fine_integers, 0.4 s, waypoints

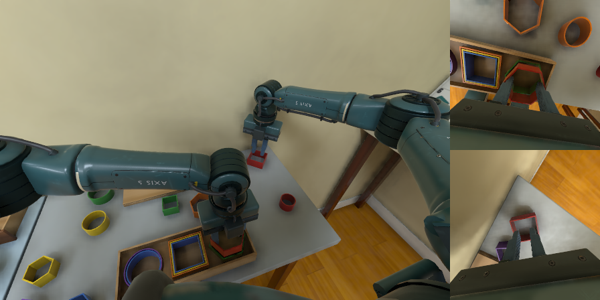R 551 -298 54, 1 1 -100, -69 -72 -2, 20. L 304 -99 64, 0 0 -100, -1 -100 0, 47. Base. Camera 109 -27 503, 71 -24 -66, -32 -95 0
55135,-29829,5433,-29007,11626,-67,2025,30384,-9949,6406,31371,-97,-6,4707,0,0,0

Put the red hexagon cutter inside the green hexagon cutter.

54995,-29906,3198,-29011,11630,-61,2025,30472,-9970,4413,31372,-98,-10,5085,4,-1,0
